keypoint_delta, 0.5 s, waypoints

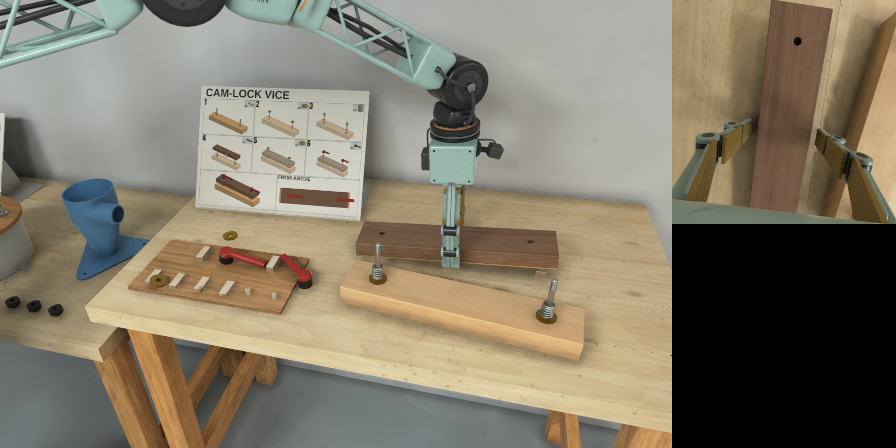R 219 632 886, 7 100 -2, -27 0 -96, 122. Camera 1490, -2 55 84, 100 4 0

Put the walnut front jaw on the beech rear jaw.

R500500500489499461511499538
